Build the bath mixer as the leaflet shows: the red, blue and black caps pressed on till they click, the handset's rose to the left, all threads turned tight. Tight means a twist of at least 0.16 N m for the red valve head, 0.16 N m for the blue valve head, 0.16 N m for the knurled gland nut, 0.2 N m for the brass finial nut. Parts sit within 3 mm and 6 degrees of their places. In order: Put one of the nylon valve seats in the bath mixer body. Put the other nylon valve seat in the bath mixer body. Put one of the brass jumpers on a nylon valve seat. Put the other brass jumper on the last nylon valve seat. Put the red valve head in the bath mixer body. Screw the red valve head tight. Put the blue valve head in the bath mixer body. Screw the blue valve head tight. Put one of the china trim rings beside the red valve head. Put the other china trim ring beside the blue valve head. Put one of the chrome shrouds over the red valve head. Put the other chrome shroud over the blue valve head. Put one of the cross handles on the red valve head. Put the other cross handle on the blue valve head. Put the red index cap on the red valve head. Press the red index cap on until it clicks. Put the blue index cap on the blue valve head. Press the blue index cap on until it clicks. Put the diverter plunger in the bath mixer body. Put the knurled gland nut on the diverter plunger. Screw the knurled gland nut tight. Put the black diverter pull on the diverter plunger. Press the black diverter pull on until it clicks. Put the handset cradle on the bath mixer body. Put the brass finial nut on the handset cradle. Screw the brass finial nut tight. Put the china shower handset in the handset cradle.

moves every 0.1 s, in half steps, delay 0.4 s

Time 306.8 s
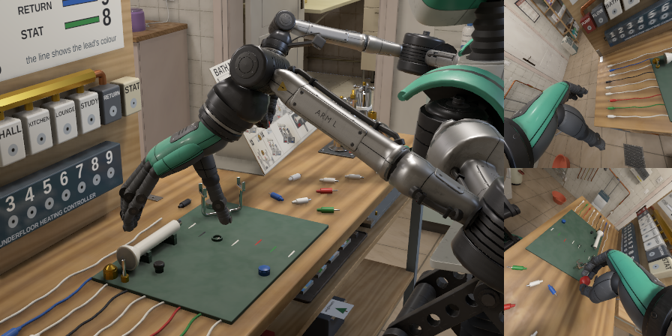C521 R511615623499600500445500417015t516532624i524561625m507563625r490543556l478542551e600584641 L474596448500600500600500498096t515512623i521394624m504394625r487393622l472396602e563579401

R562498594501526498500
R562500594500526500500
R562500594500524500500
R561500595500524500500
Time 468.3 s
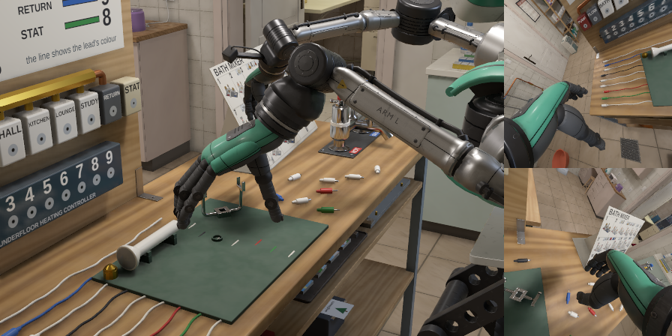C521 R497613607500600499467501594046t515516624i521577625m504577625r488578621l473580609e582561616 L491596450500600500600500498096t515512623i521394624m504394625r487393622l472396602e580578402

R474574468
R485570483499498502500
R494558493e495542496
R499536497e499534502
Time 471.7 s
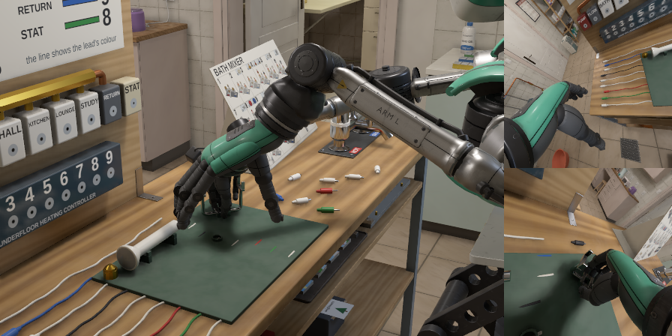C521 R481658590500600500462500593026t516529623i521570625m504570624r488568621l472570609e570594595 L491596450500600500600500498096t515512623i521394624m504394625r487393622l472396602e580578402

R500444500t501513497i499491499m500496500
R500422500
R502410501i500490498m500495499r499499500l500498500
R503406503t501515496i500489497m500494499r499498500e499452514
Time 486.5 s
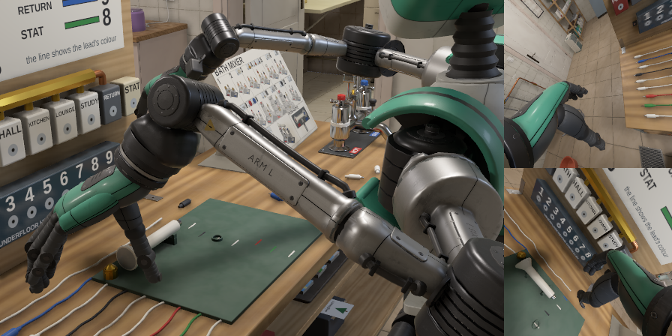C521 R451603551495599515402492519040t515519625i523574626m506574625r490540566l478539560e548571584 L456596412500600500600500499096t515512623i521394624m504394625r487393622l472396602e545578365

R455546428503496503500
R467564448503496503500
R477576465e487528467
R488584482
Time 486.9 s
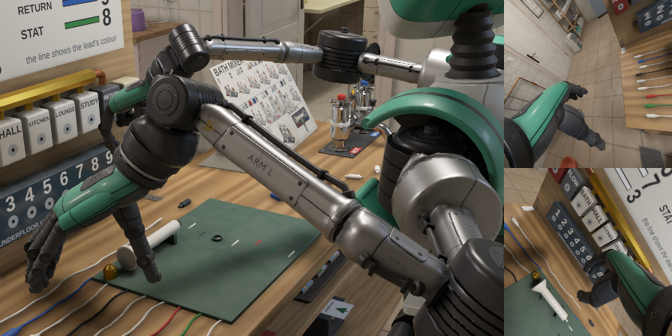C521 R439606532494598517402491515040t515519625i523574626m506574625r490540566l478539560e536572567 L456596412500600500600500499096t515512623i521394624m504394625r487393622l472396602e545578365

R494582493
R499582497
R502580501
R502570501
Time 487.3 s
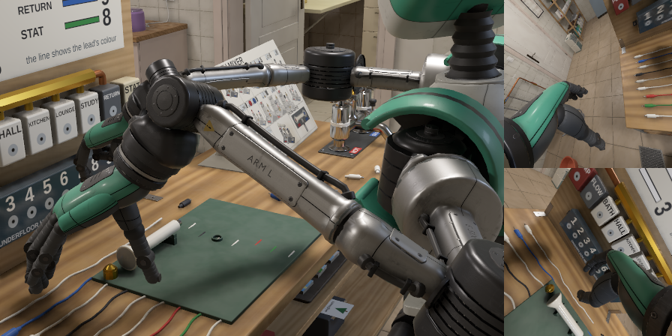C521 R433621523493598519401490514040t515519625i523574626m506574625r490540566l478539560e533578558 L456596412500600500600500499096t515512623i521394624m504394625r487393622l472396602e545578365

R501554503
R500530500
hold
hold
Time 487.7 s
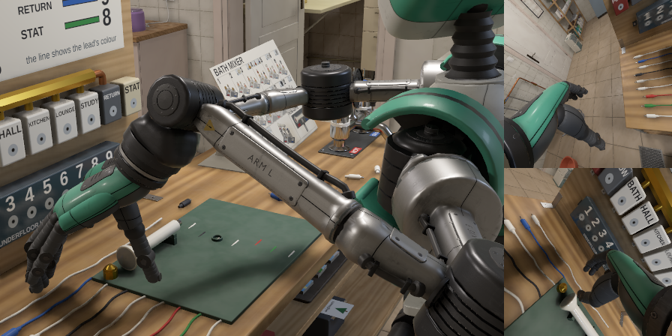C521 R433638523492598519401490514040t515519625i523574626m506574625r490540566l478539560e533587557 L456596412500600500600500499096t515512623i521394624m504394625r487393622l472396602e545578365

hold
hold
R499512502e499498497
R499526504
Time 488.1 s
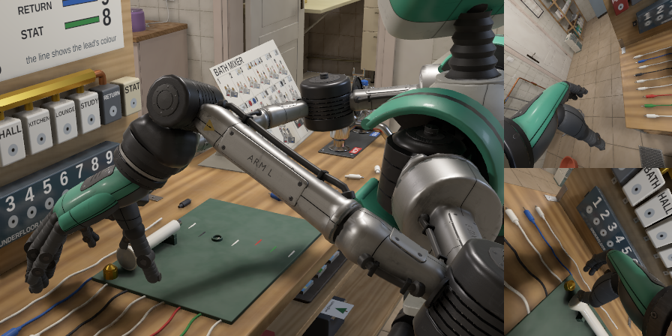C521 R433642523492598519401490514040t515519625i523574626m506574625r490540566l478539560e533589556 L456596412500600500600500499096t515512623i521394624m504394625r487393622l472396602e545578365

R499536504
R499542502
R500542500e504534491
R501538498e504534491
R502532501
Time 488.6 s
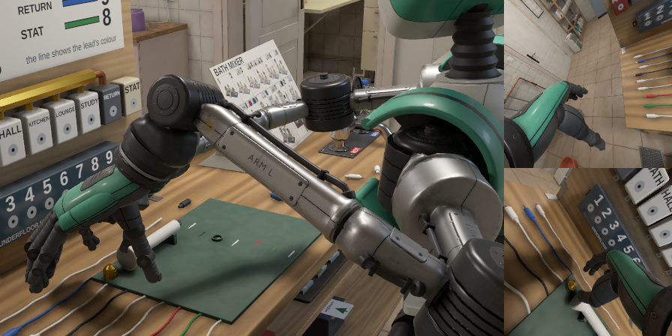C521 R433647524492598519401490514040t515519625i523574626m506574625r490540566l478539560e533590555 L456596412500600500600500499096t515512623i521394624m504394625r487393622l472396602e545578365

R499520502
R500512500
hold
hold
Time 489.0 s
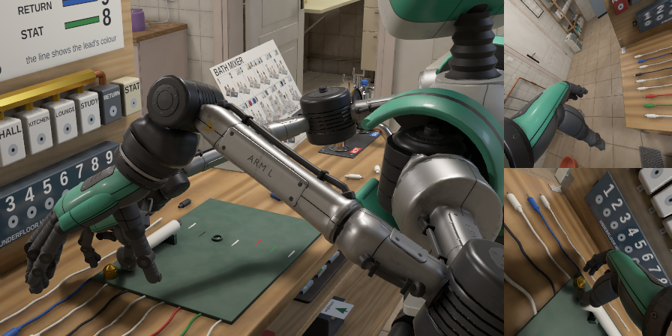C521 R433655524492598519401490514040t515519625i523574626m506574625r490540566l478539560e534596553 L456596412500600500600500499096t515512623i521394624m504394625r487393622l472396602e545578365

Rt500504500i500496500m500497500
Rt500509500i500490500m500491500
Rt500504500i500496500m500496500
Rt501507499i500496499m500497499r500500499l501500499
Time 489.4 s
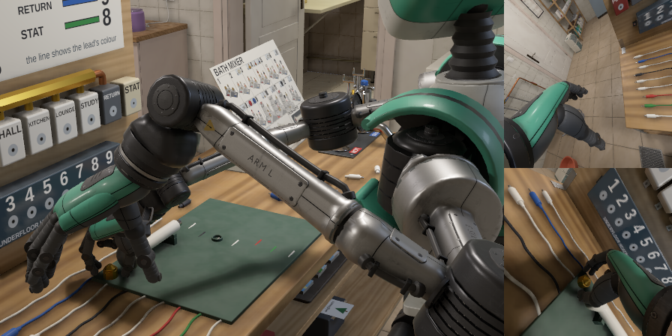C521 R433657524492598519401490514040t515519625i523574626m506574625r490540566l478539560e534597553 L456596412500600500600500499096t515512623i521394624m504394625r487393622l472396602e545578365

Rt501511497i500495498m500495498r500500497l501500497
Rt501512497i499494498m500494498
Rr500500497l501500497
Rr500500497l501500497
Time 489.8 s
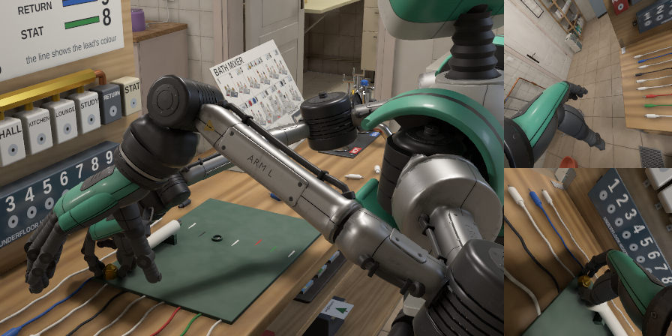C521 R432657524492598519401490514027t515526625i523567626m506568625r490540566l479539560e534597553 L456596412500600500600500499096t515512623i521394624m504394625r487393622l472396602e545578365

R502496501
R502486501r500500497l500500498
R500470500i500496500l500500498
R500448500t500508498r500501497l500500498
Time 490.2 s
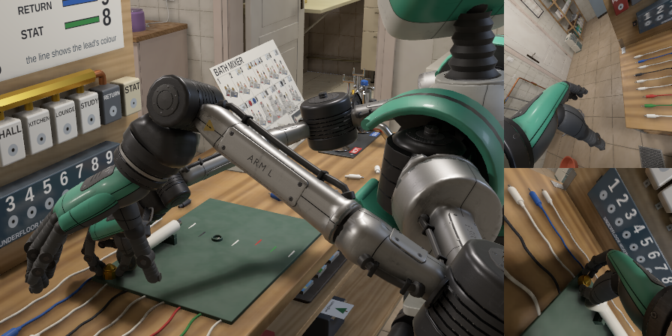C521 R432657524492598519401490514020t516530623i523565624m506566624r490540562l479539556e534597553 L456596412500600500600500499096t515512623i521394624m504394625r487393622l472396602e545578365

R500430500
R500414500t500509498i499495499m500495499l500501498
R500410500e497454512
R500408500m500494499r499501499l500501499
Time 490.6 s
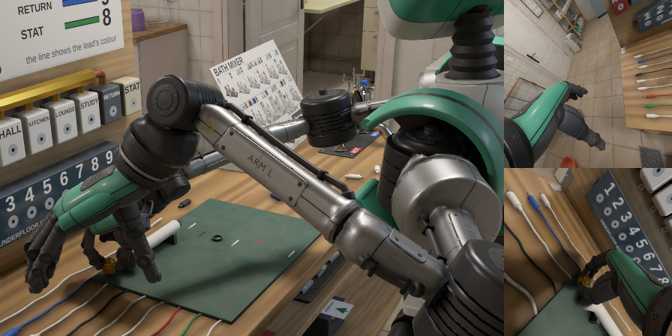C521 R433649524492598519402489514020t516530624i524564625m506566624r490540558l479539553e534594555 L456596412500600500600500499096t515512623i521394624m504394625r487393622l472396602e545578365

R500408500
R500408500e497448501
R500406500r500501499l500501499e497438497
R500408500e497444492
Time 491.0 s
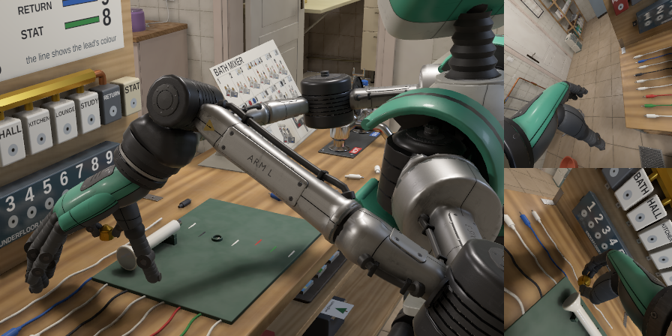C521 R432632524492598519402489514019t516530624i523564625m506566625r490541557l478540551e533585557 L456596412500600500600500499096t515512623i521394624m504394625r487393622l472396602e545578365

R501416498e499448491
R502434501e499450491
R501452503
R499474502
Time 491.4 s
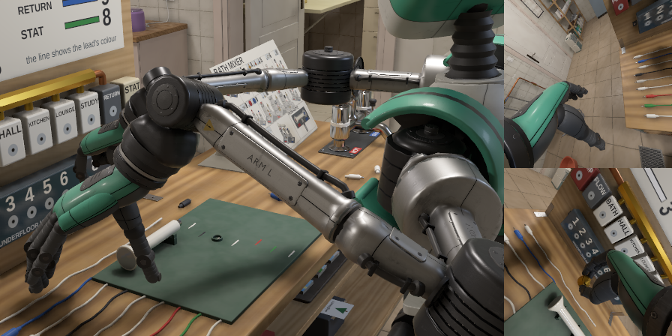C521 R432612524492598519401489513019t516530624i523564625m506565625r490542556l478541551e532574557 L456596412500600500600500499096t515512623i521394624m504394625r487393622l472396602e545578365

hold
hold
hold
B499498500
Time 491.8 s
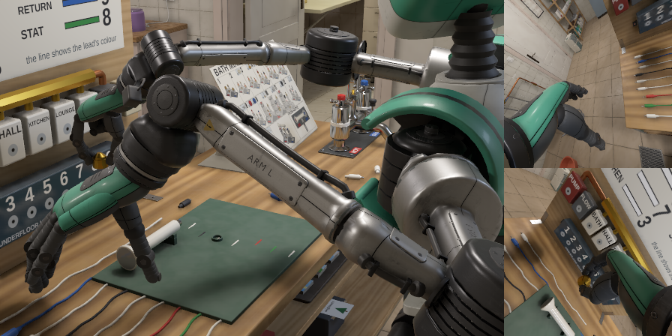C521 R433602524492598519401490513019t516530624i523564625m506565625r490542556l478542550e533567556 L456596412500600500600500499096t515512623i521394624m504394625r487393622l472396602e545578365

B498490500
B495479500
B493469500
B491460500
B489453500
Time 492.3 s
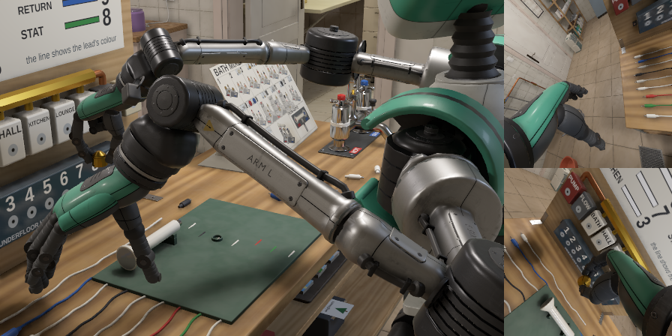C521 R433602524492598519401490513019t516530624i523564625m506565625r490542556l478542550e534567557 L456596413500600500600500499096t515512623i521394624m504394625r487393622l472396602e546578367

B488448500
B488446500
B488447500
B488450500
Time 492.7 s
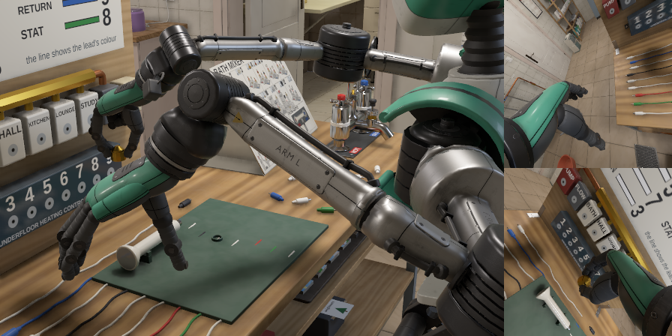C521 R445602538492598519401490513019t516530624i523564625m506565625r490542556l478542550e545567570 L468596426500600500600500499096t515512623i521394624m504394625r487393622l472396602e558578379

B490455500
B491462500
B493471500
R496500494501500498500 B496482500
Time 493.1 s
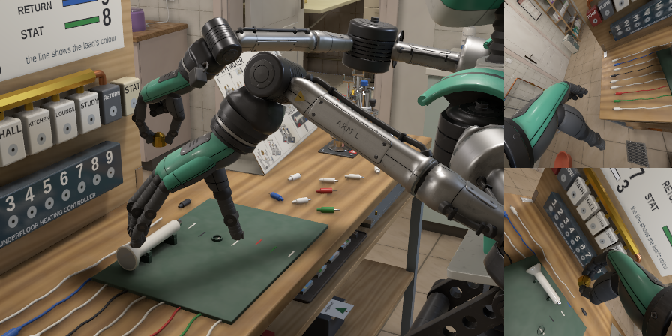C521 R461602555492598518401489513019t516530624i523564625m506565625r490542556l478542550e561567587 L484596444500600500600500499096t515512623i521394624m504394625r487393622l472396602e573578396

hold
R494502493
hold
hold
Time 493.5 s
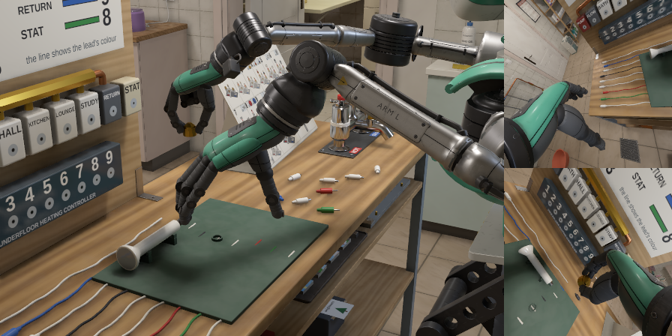C521 R470601566492598518401490513019t516530624i523564625m506565625r490542556l478542550e570567596 L493595454499600500600501499096t515512623i521394624m504394625r487393622l472396602e582578406

hold
hold
hold
hold
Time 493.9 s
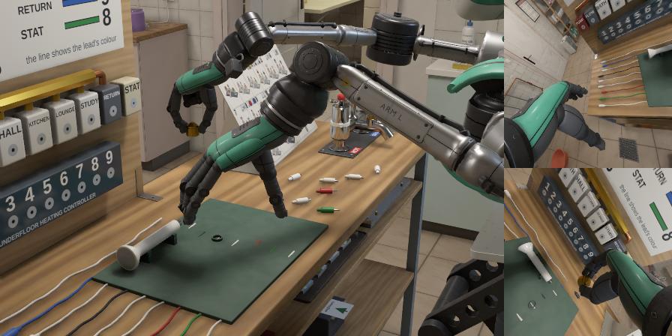C521 R469602564493598519401490513019t516530624i523564625m506565625r490542556l478542550e570567596 L492596453500600500600500499096t515512623i521394624m504394625r487393622l472396602e582578406

hold
hold
R512498518i500496499m499494498r500501500
R526498538
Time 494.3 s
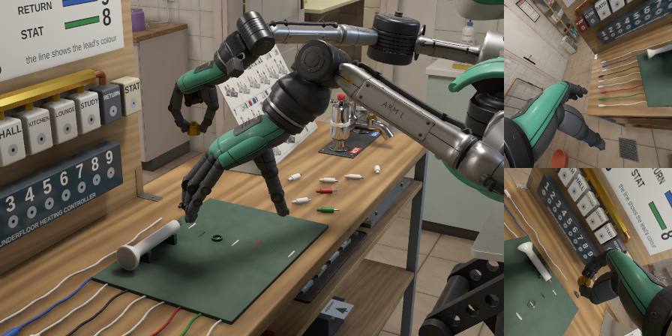C521 R469602565493598519401490513019t516530624i523564625m506565625r490542556l478542550e570567597 L493596453500600500600500499096t515512623i521394624m504394625r487393622l472396602e582578406

R538498561500498500500
R549500576
R556500585498498499500e550502591
R559500588e559500588
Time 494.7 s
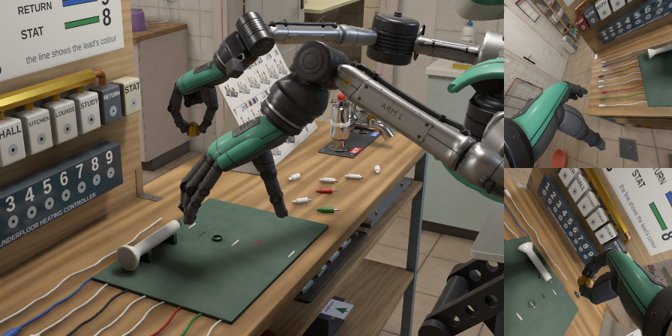C521 R471602567493598519401490513019t516530624i524564625m506565625r490543556l478542550e571567602 L493596453500600500600500499096t515512623i521394624m504394625r487393622l472396602e582578406

R561498591501496498500e564502582
R561500591e567506574
R561500591499498497500e570508567
R560500593499498497500e576512563
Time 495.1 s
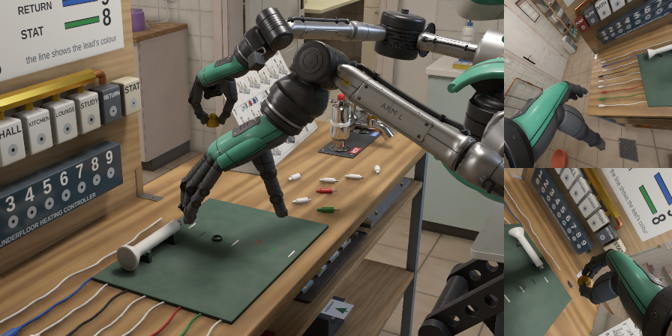C521 R481602583491598518401489512019t516530624i524563625m505565625r490543556l478542550e582568621 L493596454500600500600500499096t515512623i521394624m504394625r487393622l472396602e582578406

R560498593501496498500e577510555
R561500591e577508546
R559496590498498499500e581508541
R559502588498498499500e583508535
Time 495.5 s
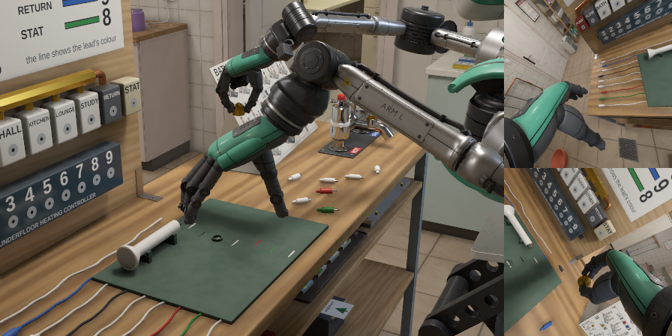C521 R494602603491598518401489510019t516530624i524563625m505565625r490543556l478542550e598570636 L493596453500600500600500499096t515512623i521394624m504394625r487393622l472396602e582578406

R559502590
R559496590501498498500
R559500590501496498500
R559498590
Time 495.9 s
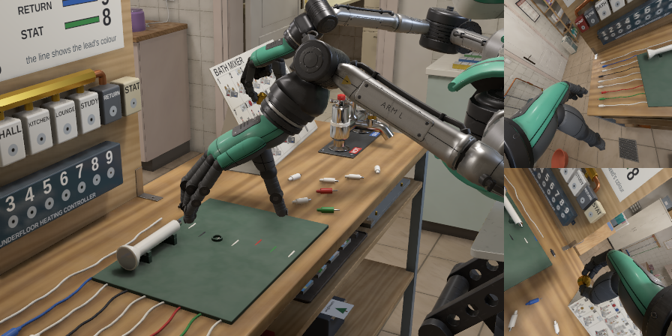C521 R509602625491598518401489508019t516530624i524563625m505565625r490543556l478542550e615572645 L493596453500600500600500499096t515512623i521394624m504394625r487393622l472396602e582578406

R559500590498498499500
R559498588498498499500
R559500590
R559500590501498498500
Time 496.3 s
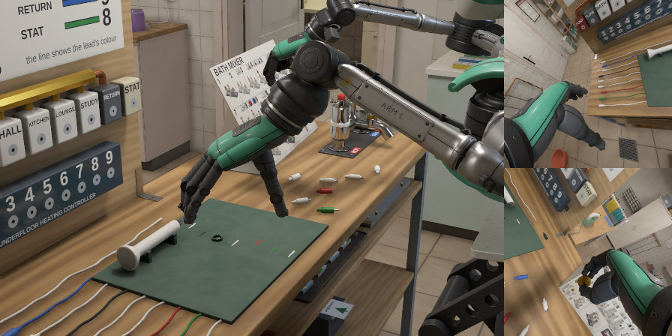C521 R522602644491598518401490506019t516530624i524563625m505565625r490543556l478542550e631574649 L493596453500600500600500499096t515512623i521394624m504394625r487393622l472396602e582578406

R559500590501496498500
R559498588t499509498m501494497
R561498589500498500500
R559498588
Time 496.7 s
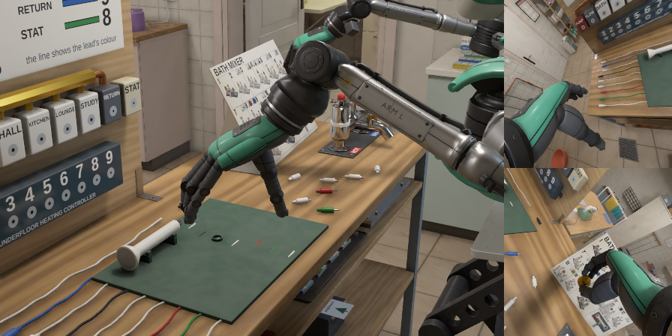C521 R535602664491598518401490504019t516530624i524563625m505565625r490543556l478542550e644576649 L493596453500600500600500499096t515512623i521394624m504394625r487393622l472396602e582578406

R559500590500498500500e520496497
R559500590e513492499
R559498590500498500500
R559500588500496500500
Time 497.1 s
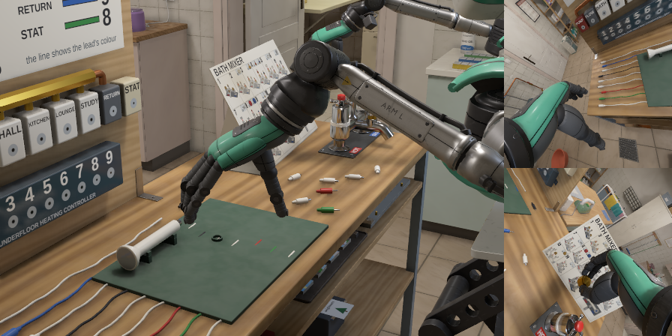C521 R548602683490598518401490502019t515530624i524563625m507565625r490543556l478542550e652577649 L493596453500600500600500499096t515512623i521394624m504394625r487393622l472396602e582578406

R559502588
R555508582
R540532561501498498500
R526556538
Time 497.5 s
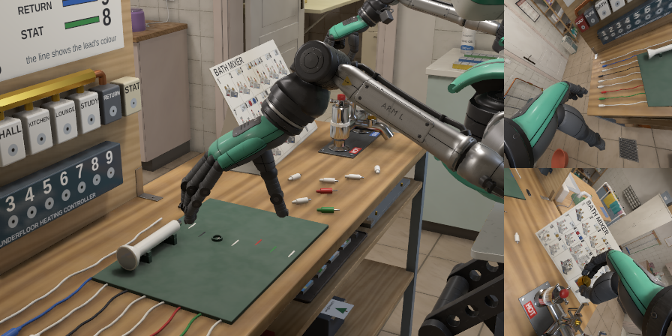C521 R559601700490598517401489500019t515530624i524563625m507565625r490543556l478542550e653576648 L493596453500600500600500499096t515512623i521394624m504394625r487393622l472396602e582578406

R510558517
R505546504
R501524498t501510497
hold
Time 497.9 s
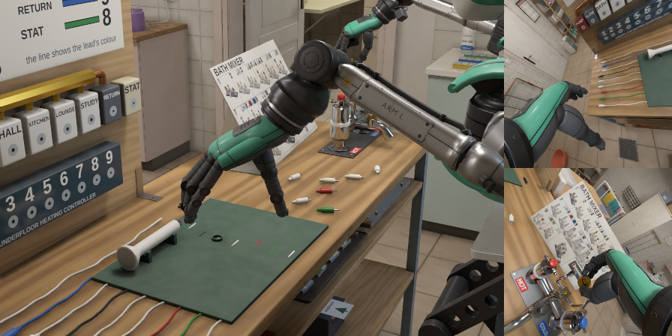C521 R569608717490598517401490498019t515530624i524563625m507565625r490543556l478542550e650577649 L493596454500600500600500499096t515512623i521394624m504394625r487393622l472396602e582578406

hold
hold
hold
R501510498
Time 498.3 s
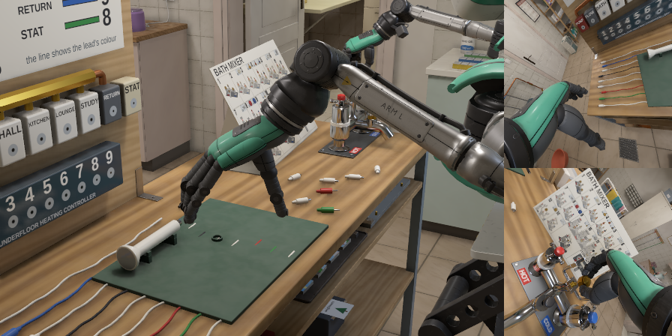C521 R570615717490598517401490499019t515530624i524563625m507565625r490543556l478542550e651579649 L493596453500600500600500499096t515512623i521394624m504394625r487393622l472396602e582578406

R501518496499500502500
R501520498
R501516498
R501514498
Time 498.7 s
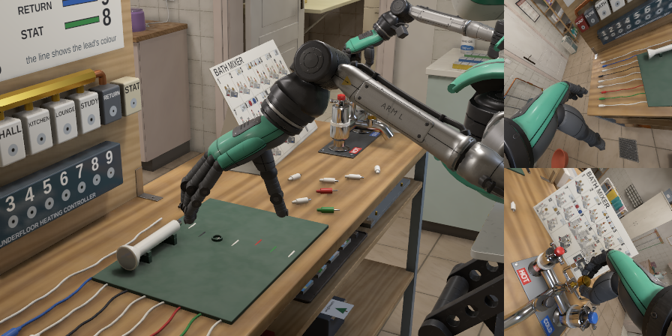C521 R570616717490598517400490499019t515530624i524563625m507565625r490543556l478542550e651579649 L493596453500600500600500499096t515512623i521394624m504394625r487393622l472396602e582578406

R502514501
R500512500
R500512500
hold
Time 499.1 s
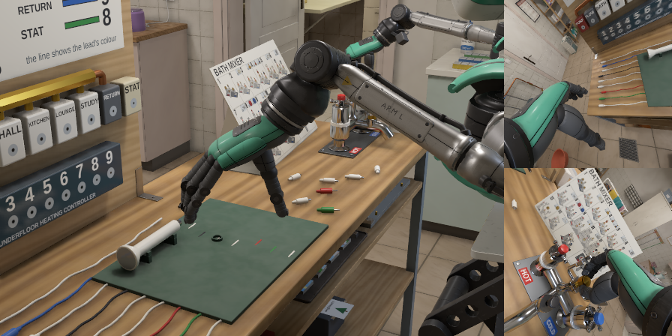C521 R570620717489598517401489499019t515530624i524563625m507565625r490543556l478542550e652580649 L493596453500600500600500499096t515512623i521394624m504394625r487393622l472396602e582578406

hold
R498502499500504500500
R498502499500512500500
R498502499500528500500
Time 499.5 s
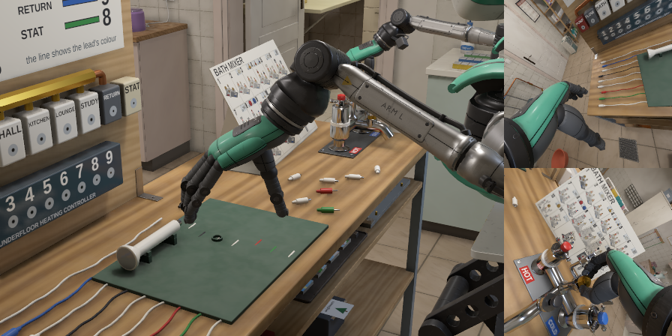C521 R570622717489598517401489499019t515530624i524563625m507565625r490543556l478542550e652580649 L493596453500600500600500499096t515512623i521394624m504394625r487393622l472396602e582578406

R497502501500542500500
R498502499501558498500
R496502499501570498500t502510498
R496502500502574501500
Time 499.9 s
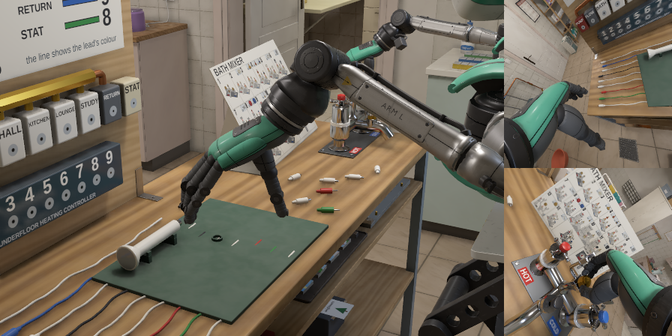C521 R570622717491598518401489509019t515530624i524562625m507565624r490543556l478542550e655580648 L493596453500600500600500499096t515512623i521394624m504394625r487393622l472396602e582578406

R496500500502574501500
R496500500502576501500e475494507
R496500500502572501500
R497498501502544501500
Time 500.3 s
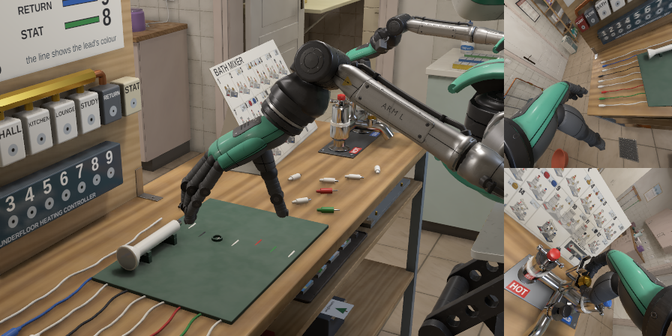C521 R570622717501598520416490554019t515530624i524562625m507565625r490543556l478542550e659579647 L493596453500600500600500499096t515512623i521394624m504394625r487393622l472396602e582578406

R497498501503516499500
R500498500501504498500t503510498
hold
hold
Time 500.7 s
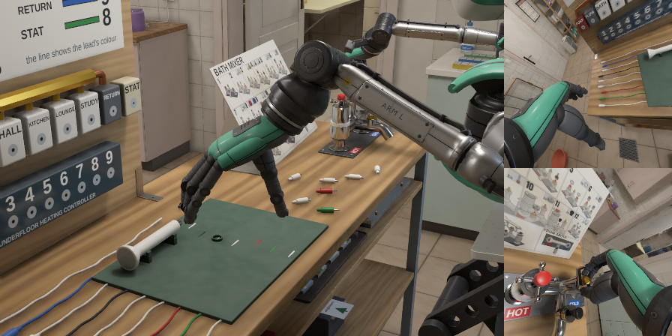C521 R570622717509598518450489586019t515530624i524563625m507565625r490543556l478542550e654579648 L493596453500600500600500499096t515512623i521394624m504394625r487393622l472396602e582578406

R500500500500496500500t502507498i499498499m499495498
R500500500500488500500t501502500i500499500m500498500
R503502499498458499500t500499500i500501500m500501500
R504504500498426499500t500499500i500501500m501502500
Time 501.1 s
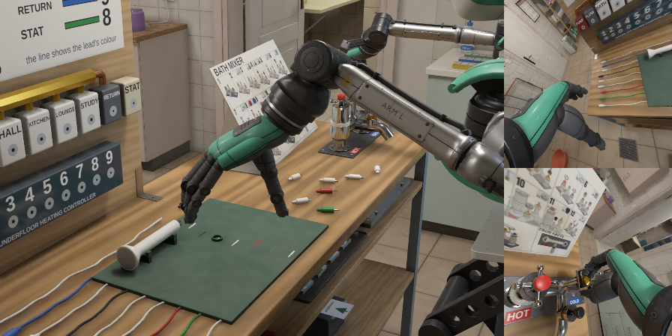C521 R570622717510598518450490586019t516530624i524563625m507565625r490543556l478542550e653579648 L493596453500600500600500499096t515512623i521394624m504394625r487393622l472396602e582578406

R506502500500416500500t499498500i500503500m500502500
R506498502499420502500t499498500i500503500m500502500
R505500504499422502500t499498500m500502500
R503498503499420502500i500502500
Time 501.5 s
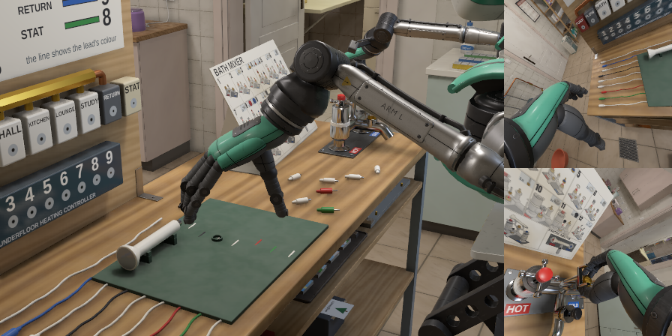C521 R570623716505598519427491568022t516529625i524564625m507567625r490543556l478542550e657579647 L493596453500600500600500499096t515512623i521394624m504394625r487393622l472396602e582578406

R501498503499430502500t500498500m499500500r500500503l500499503
R500498500499462502500i500501500m500499500r500499504l501497504
R500500500499488502500i500501500m500499500r500496504l501498506
Rr500498505
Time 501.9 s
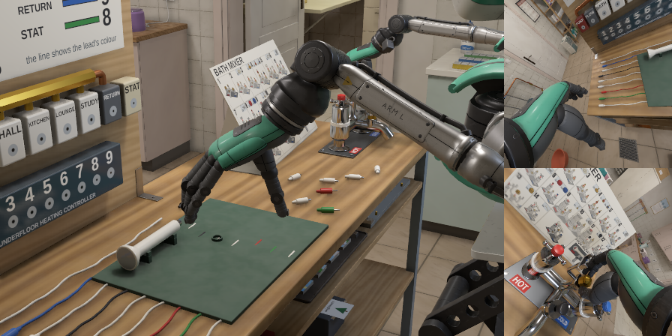C521 R570622717492598518401490509027t515526625i524567625m507569625r490543556l478541551e656580648 L493596453500600500600500499096t515512623i521394624m504394625r487393622l472396602e582578406

Rr500499504
Rt500506500i500496500m500496500r500500505l500500503
R500500500500502500500r500500503
Rt500501500i500496500m500495500
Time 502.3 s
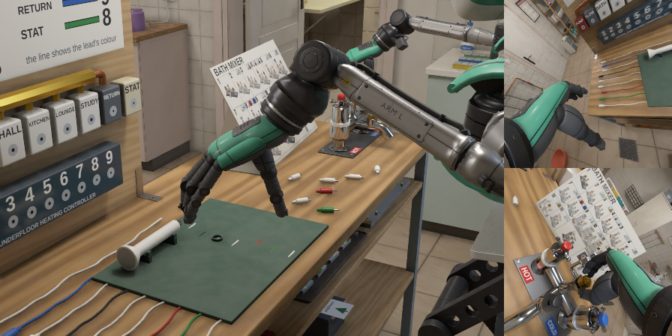C521 R570622717489598517401489498028t515525625i524568625m507569625r490540562l479539557e652580649 L493596453500600500600500499096t515512623i521394624m504394625r487393622l472396602e582578406

R501498498501502498500t500503499i500501500m499500500
R501498498501504498500t500509498i499498500m500498499r500500499
R500500500500506500500t501514496i499496499m500496498r500500497l501500497
R500500500500518500500m500494498
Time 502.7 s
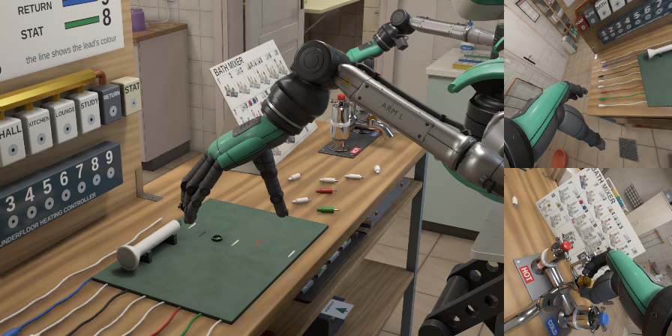C521 R570622717489598517401489499022t515527625i524564625m507565625r490540566l478539559e652580649 L493596453500600500600500499096t515512623i521394624m504394625r487393622l472396602e582578406

R499500497501546498500t501514496i500495498m499493497r500500497
R496500499501570498500i499494498m499492497r500500497l501501497
R496498499502578501500t501514496
R496498499501580503500t501516495i499494498m500491497r500500497l500500498
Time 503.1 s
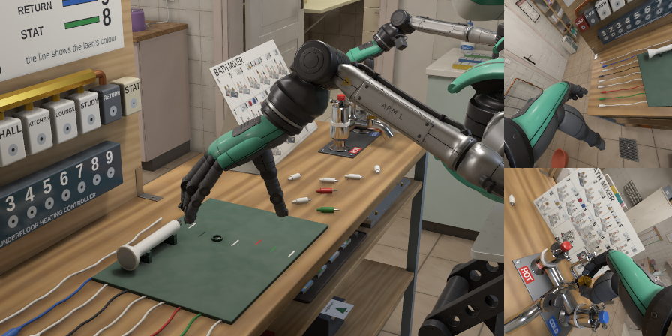C521 R570622717492598518401490510019t515530624i523564625m506565625r490540563l479539557e654580648 L493596453500600500600500499096t515512623i521394624m504394625r487393622l472396602e582578406

R496498499501584503500r500501497l500500498
R496496500502588501500l500500498e464496509
R497494501502566501500i499493498m500490496r500501498l500501498
R499494502503530499500
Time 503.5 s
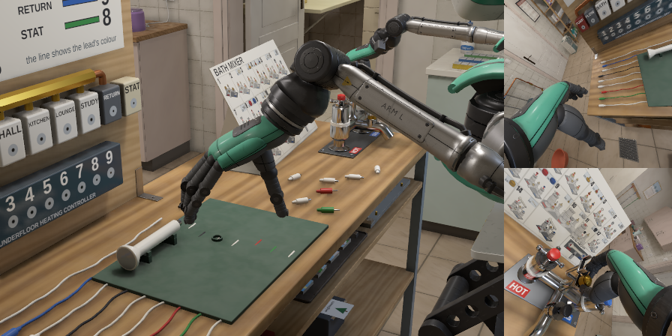C521 R570622716502598520418490556018t515531624i523563625m506565625r490540560l479540554e659579647 L493596453500600500600500499096t515512623i521394624m504394625r487393622l472396602e582578406

R502496501r499501498l500501499
hold
Rt502514496i499495499m499491497
R500496500500498500500t501506499i500498500m500496499
